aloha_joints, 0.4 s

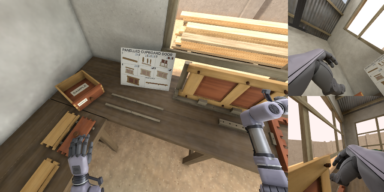R joints 17 43 77 -39 -68 123, 526 -732 283, 60 -61 -51, -37 -78 50, 21, tips 14 28 124, 22 65 126, 5 63 126, -12 42 58, -27 39 53. L joints -32 -3 116 -4 33 2, 397 259 172, 98 0 -17, -17 0 -98, 62, tips 15 -8 124, 24 -85 125, 5 -86 125, -14 -86 122, -36 -86 109. Torso joints 428. Base. Head -3 54. Camera 233 -4 752, 59 -3 -81, -5 -100 0
[-0.555, -0.045, 2.025, -0.077, 0.572, 0.043, 0.65, 0.015, -0.008, 0.124, 0.024, -0.085, 0.125, 0.005, -0.086, 0.125, -0.014, -0.086, 0.122, -0.036, -0.086, 0.109, 0.303, 0.750, 1.351, -0.680, -1.178, 2.154, 0.22, 0.014, 0.028, 0.124, 0.022, 0.065, 0.126, 0.005, 0.063, 0.126, -0.012, 0.042, 0.058, -0.027, 0.039, 0.053, 0.428, 0.000, 0.000, 0.000, -0.053, 0.941]

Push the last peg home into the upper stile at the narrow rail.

[-0.547, -0.048, 2.022, -0.081, 0.569, 0.045, 0.64, 0.015, -0.009, 0.124, 0.024, -0.086, 0.125, 0.005, -0.086, 0.125, -0.014, -0.085, 0.122, -0.036, -0.086, 0.109, 0.376, 0.704, 1.271, -0.733, -1.137, 2.145, 0.26, 0.015, 0.026, 0.124, 0.023, 0.067, 0.125, 0.005, 0.067, 0.126, -0.011, 0.041, 0.066, -0.027, 0.038, 0.059, 0.428, 0.000, 0.000, -0.001, -0.056, 0.941]
